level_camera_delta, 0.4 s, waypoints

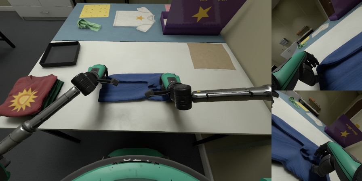R 132 476 322, 0 97 24, 1 -24 97, 31, tips 15 24 124, 21 70 126, 4 70 125, -13 71 122, -28 72 109. L -162 480 382, 1 96 27, 1 27 -96, 31, tips 15 -24 124, 21 -70 125, 4 -70 125, -12 -71 122, -28 -73 109. Base. Head 0 51. Camera 1296, 0 84 54, 100 0 0

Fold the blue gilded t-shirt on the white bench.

R493502482483500500499t500500500m500500500r500500500l500500500 L503503484483500500499t500500500i500500500m500500500r500501500l500500500 E500500
